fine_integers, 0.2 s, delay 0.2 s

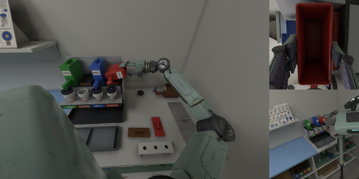R 580 471 287, -39 89 -24, 17 -18 -97, 55. Base. Head 42 38. Camera 220 58 547, 59 53 -62, 67 -74 0
57998,47134,28671,-17622,-4480,2382,5514,0,0,0,7325,6630

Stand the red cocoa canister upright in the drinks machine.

57889,47226,31486,-19244,-5504,1441,4568,-4,2,0,7319,6630
